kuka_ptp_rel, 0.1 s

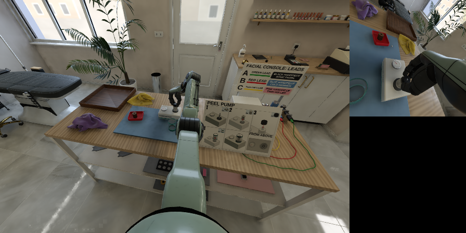R joints 6 68 40 29 -84 -50, 874 33 144, 0 0 -100, 68 74 1, 23, tips 20 35 149, 31 75 151, 8 78 150, -13 48 79. Torso joints 553. Camera 114 4 691, 75 3 -66, 4 -100 0

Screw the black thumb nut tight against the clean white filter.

GRIP(5.5)
SET_thumb({thumb_x 1.0, thumb_y 4.0, thumb_z -0.9})
SET_index({index_x 0.1, index_y -1.2, index_z 0.2})
SET_middle({middle_x -0.6, middle_y -1.3, middle_z 0.0})
SET_ring({ring_x 0.0, ring_y 0.0, ring_z -3.0})
